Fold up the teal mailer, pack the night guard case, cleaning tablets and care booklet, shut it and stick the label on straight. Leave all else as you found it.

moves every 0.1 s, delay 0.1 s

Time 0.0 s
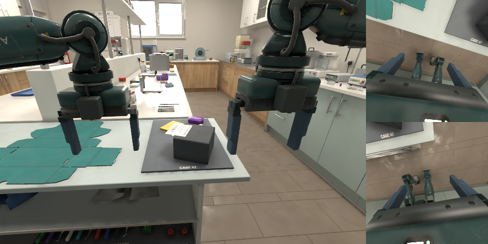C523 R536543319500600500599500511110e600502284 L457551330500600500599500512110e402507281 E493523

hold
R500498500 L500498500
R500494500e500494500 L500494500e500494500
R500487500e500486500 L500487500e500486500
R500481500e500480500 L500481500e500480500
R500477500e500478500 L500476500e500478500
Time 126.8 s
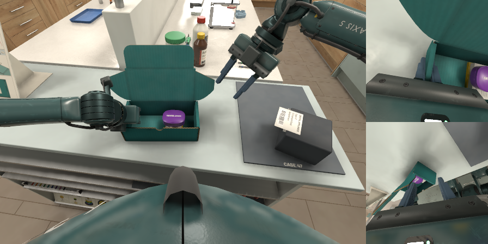C549 R531578349447584487562527426055e605540297 L453610346500581558600500500009e384548290 E500550

R505504527484520516500e498511501
R502504527485521516495e497511502
R499505526485521515500e496516501
R496506524484520515497e494518502
R492507520484520516500
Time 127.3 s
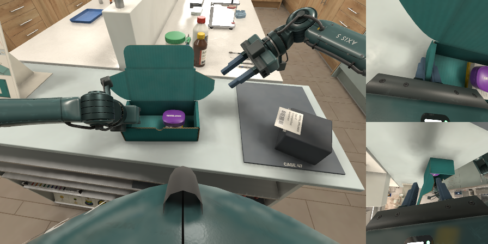C549 R532581362421561491523514404042e603548298 L453610346500581558600500500009e384548290 E500550

R487508517485520515500
R476510513490515511500
R467511509494508506500
R475507505498503503500
hold
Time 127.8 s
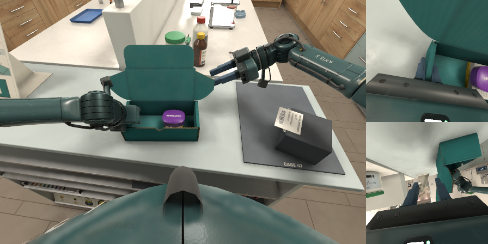C549 R520585368411545500499499400042e599556300 L453610346500581558600500500009e385548290 E500550

R500500500
hold
hold
hold
R500501496
R499501490
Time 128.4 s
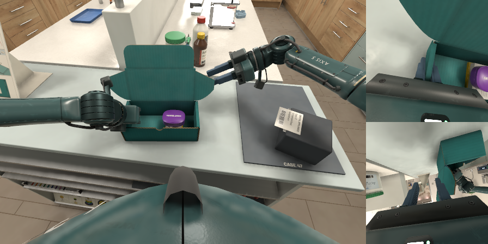C549 R520585368411545501499500400042e599556299 L453610346500581558600500500009e385548290 E500550

R498501483
R498501478
R496501477
R493500479
R488500483
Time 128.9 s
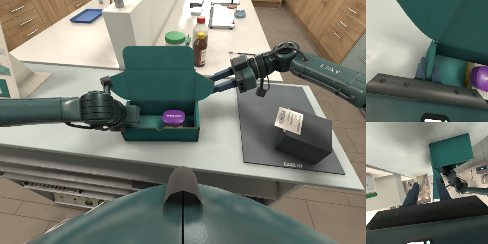C549 R518586359411545501499500400042e605556295 L453610346500581558600500500009e384548290 E500550

R485500487
R481500494
R479499500
R478497504e488495512
R478495506
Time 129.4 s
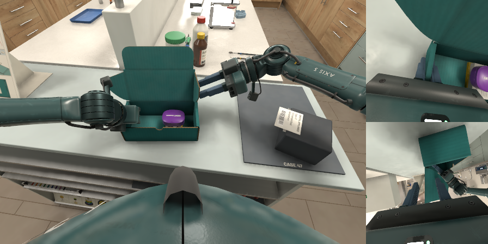C549 R509585355411545500499500400042e604556296 L453610346499582558600500501009e384548290 E500550

R480492506500500500500
R482491506500500500474
R487493501
R491496494
R493498490
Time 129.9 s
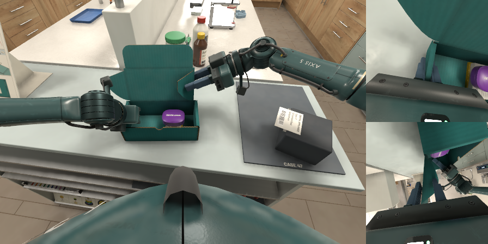C549 R501582356411545500500500400024e599554300 L453610346499582558600500501009e385548290 E500550

R493498491
R495499494
hold
hold
R500501500500500500492
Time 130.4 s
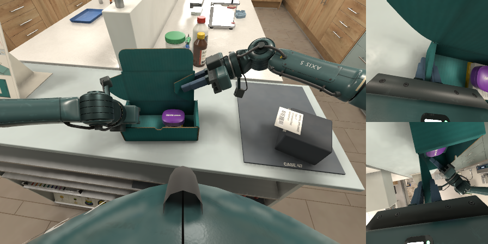C549 R499581353411545500499500400016e600553299 L453610346500581558600500500009e384548290 E500550

R500500500500500500492
R500500500500500500492
hold
hold
hold
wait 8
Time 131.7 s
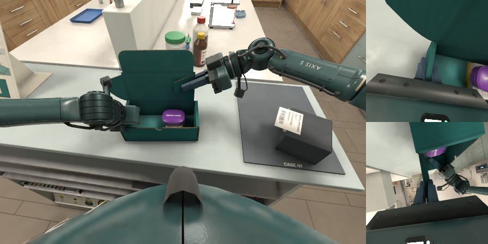C549 R499581353411545500500500400008e600553299 L453610346500581559600500500009e384548290 E500550

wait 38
R499501501 L500501500500499500519
R499502501 L500499499
L500498498
L500495495501500500522
L499480485
L498464476499499499500
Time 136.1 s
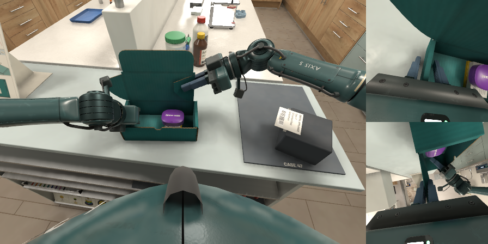C549 R499581353411545500500499400007e600554299 L453609345500581559600500500037e384548290 E500550

L495461477495495495500
L490466484490491490500
L486474493484487485500
L484479499481485481500
L483483504480484480500e488490483
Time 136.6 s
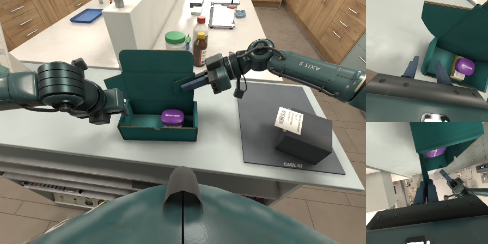C549 R499581353411545500500500400007e600554299 L448591336506589544597485517042e376539280 E500550

L481485508480483480500
L481488513480483480500
L482490517480483480500
L486493520480484480500
L489495523480484480500
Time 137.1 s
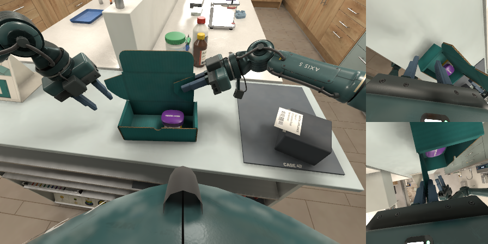C549 R499582353411545500500500400007e600554299 L438585343532593516576465554042e374539277 E500550

L492497525480483480500
L494499525480483480500
L496501525480483480500
L497502525480483480500
L500502524480483480500
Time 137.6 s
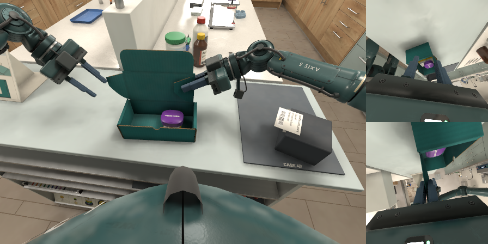C549 R499582353411545500499500400007e600554299 L435584354559580499545468583042e378543284 E500550

L502503523481483481500
L506504520481483481500
L511504517481484481500
L523503514485488485500
L532502510491492491500
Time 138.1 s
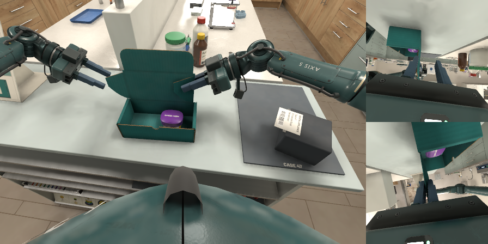C549 R499582353411545500499500400007e600554299 L439586366586550498506495600042e388552293 E500550

L524501505496496496500
hold
L500500500
hold
L499500500
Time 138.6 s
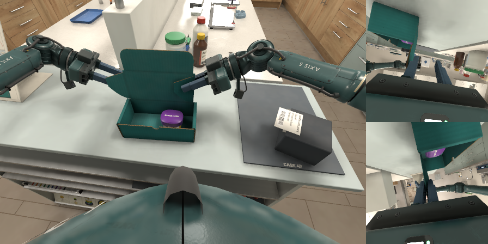C549 R499582353411545500499500400007e600554299 L446586368589545500500500600042e390554294 E500550

L495500498500504500500
L492500495500508500500
L494500487500506500500
L497500478e481497484
L501500474e476496478
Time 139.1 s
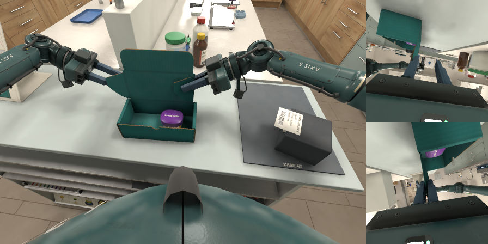C549 R499582353411545500499499400007e600554299 L444586365589545493508500600042e390553295 E500550

L505499476
L511500481500501500500
L515500486
L518500493
L520499499
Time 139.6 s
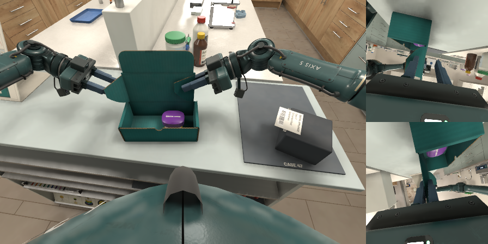C549 R499581353411546499500499400008e600553299 L448586354589545493508500600042e382552286 E500550

L523497502
L523494503
L522491506
L518490510500499500460
L513493507500499500460
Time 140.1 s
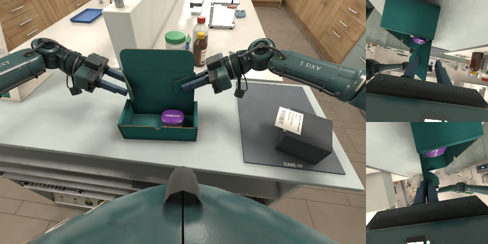C549 R499581353411545500499500400007e600553299 L458583355589545492509500600042e384552289 E500550

L509496501500500500462
L507497497
R499501499501500500500 L507498496501500499500
R499501496507500499500 L504499494507499499500
R498501492514499499500 L502500492514499499500
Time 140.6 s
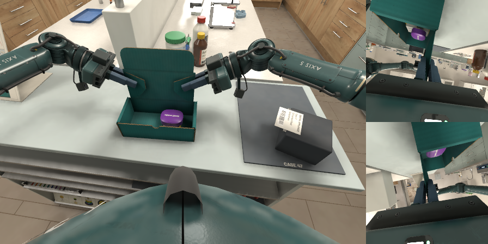C549 R499581353411545502499501400007e601553298 L463581355589545493509499600007e385552290 E500550

R497502489518499499500 L501500491518499498500
R497503489518500499500 L501502492519499498500
R497503490518500498500 L501502492518499498500
R497504490518499498500 L501502492518499498500
R497505490518499498500 L501503492518499498500
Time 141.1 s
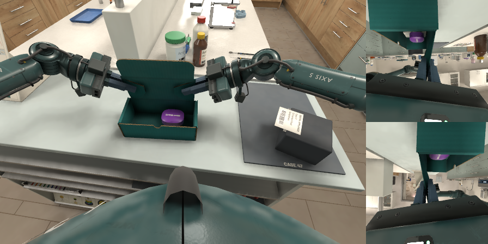C549 R499582349412545517499532405007e607553294 L463582350590544507508468594006e378554280 E500550

R497505490517499498500 L501504493518500498500e490503483
R497506490517499498500 L501504493518500497500e492503485
R497506490518499499500 L500505493518499497500
R497507491518499499500 L500506493519499497500
R497507492516499498500 L500506494517499497500
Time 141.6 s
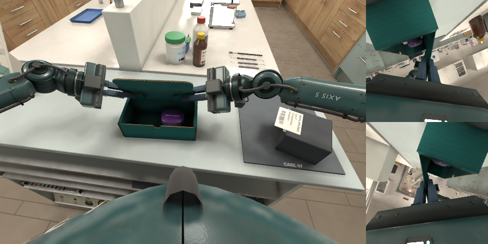C549 R499585345413540530500561421007e610552291 L463584346591537520508439579006e373556272 E500550

R498504494510499499500 L501503497511499497500
hold
R498501498 L501500501
hold
hold
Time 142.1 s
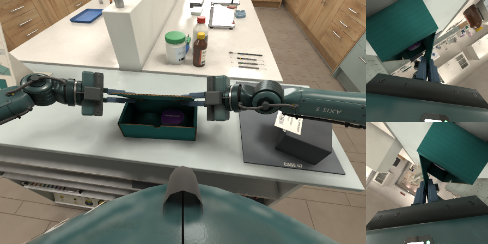C549 R499586343414537535501570429007e611551290 L462586345591533524508430571006e373557269 E500550

L501499501500499498520
L500499501
hold
L495499499
L479491494
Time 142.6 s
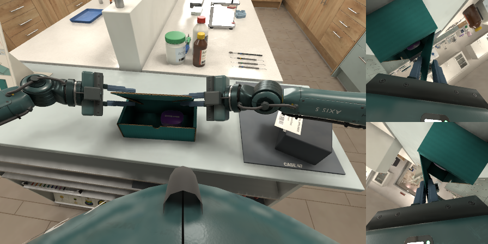C549 R498586343414537534501570429007e611551290 L462586345592532524506430571027e373558269 E500550

L463483490501501501500
L462479490505506509500
L471477493509511516500
L482473497511514520500
L492469499511514521474
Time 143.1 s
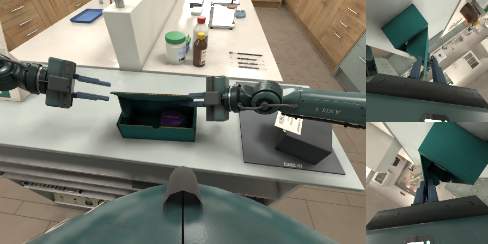C549 R498586343413537534502570429007e611551290 L446574341587547517529426560026e368549263 E500550

L505470498511514521500
L516474497511514521500
L526481495511514521500
L531488493511514521500e517485533
L534494492511514521500
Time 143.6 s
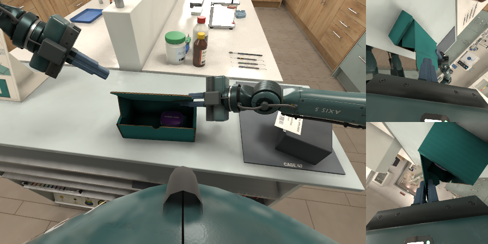C549 R498586343414537534502570429007e611551290 L454562339568572509565433536000e373544275 E500550

L535496492511514521500
L535499492510514520500
L534500492510514520500
L534503492511514520500
L535505493511513519500
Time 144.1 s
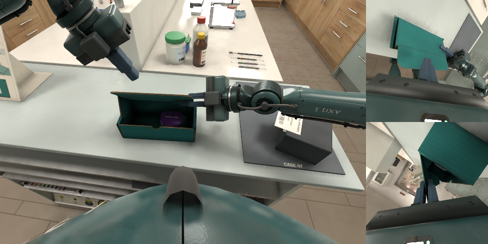C549 R498586343414537534502570429007e611551290 L474561335536592512593464501000e390534297 E500550

L540512493506508512500
L543516494502503505500
L528513496
L510505498500500499500
hold
